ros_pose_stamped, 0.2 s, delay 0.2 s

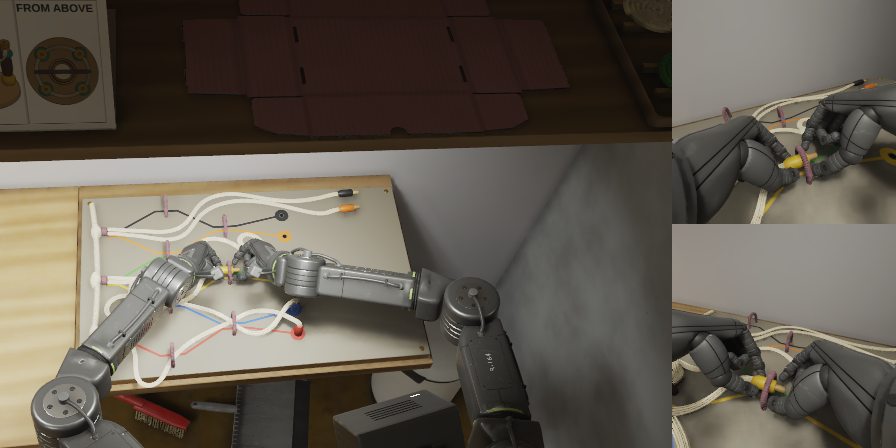R 639 49 21, 11 57 -82, 98 -18 0, 13, tips 12 22 105, 12 58 106, 6 37 62, -8 34 55, -18 33 50. L 644 83 21, -5 -54 -84, -100 9 0, 5, tips 13 -26 105, 13 -50 106, 5 -37 56, -8 -35 49, -18 -34 45. Base. Camera -134 275 1385, 50 -27 -82, -28 -95 14
right_pose: {position: {x: 0.6391, y: 0.0490, z: 0.0213}, orientation: {x: -0.734, y: -0.608, z: -0.233, w: 0.194}}
right_gripper: {position: 0.0128}
right_thumb: {thumb_x: 0.0122, thumb_y: 0.0217, thumb_z: 0.1046}
right_index: {index_x: 0.0124, index_y: 0.0575, index_z: 0.1057}
right_middle: {middle_x: 0.0056, middle_y: 0.0366, middle_z: 0.0621}
right_ring: {ring_x: -0.0079, ring_y: 0.0336, ring_z: 0.0553}
right_little: {little_x: -0.0181, little_y: 0.0326, little_z: 0.0499}
left_pose: {position: {x: 0.6442, y: 0.0829, z: 0.0211}, orientation: {x: 0.648, y: -0.708, z: 0.190, w: 0.207}}
left_gripper: {position: 0.0050}
left_thumb: {thumb_x: 0.0129, thumb_y: -0.0262, thumb_z: 0.1048}
left_index: {index_x: 0.0130, index_y: -0.0501, index_z: 0.1062}
left_middle: {middle_x: 0.0055, middle_y: -0.0374, middle_z: 0.0557}
left_ring: {ring_x: -0.0082, ring_y: -0.0348, ring_z: 0.0494}
left_little: {little_x: -0.0183, little_y: -0.0345, little_z: 0.0449}
base: {forward: 0.0000, left: 0.0000, turn_left: 0.000}

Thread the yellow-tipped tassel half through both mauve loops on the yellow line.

right_pose: {position: {x: 0.6392, y: 0.0501, z: 0.0215}, orientation: {x: -0.734, y: -0.608, z: -0.233, w: 0.194}}
right_gripper: {position: 0.0110}
right_thumb: {thumb_x: 0.0127, thumb_y: 0.0242, thumb_z: 0.1046}
right_index: {index_x: 0.0129, index_y: 0.0540, index_z: 0.1057}
right_middle: {middle_x: 0.0055, middle_y: 0.0367, middle_z: 0.0619}
right_ring: {ring_x: -0.0079, ring_y: 0.0336, ring_z: 0.0554}
right_little: {little_x: -0.0179, little_y: 0.0326, little_z: 0.0500}
left_pose: {position: {x: 0.6432, y: 0.0751, z: 0.0203}, orientation: {x: 0.648, y: -0.708, z: 0.191, w: 0.206}}
left_gripper: {position: 0.0000}
left_thumb: {thumb_x: 0.0141, thumb_y: -0.0343, thumb_z: 0.1027}
left_index: {index_x: 0.0141, index_y: -0.0424, index_z: 0.1039}
left_middle: {middle_x: 0.0054, middle_y: -0.0369, middle_z: 0.0564}
left_ring: {ring_x: -0.0082, ring_y: -0.0348, ring_z: 0.0493}
left_little: {little_x: -0.0181, little_y: -0.0346, little_z: 0.0448}
base: {forward: 0.0001, left: 0.0000, turn_left: 0.000}
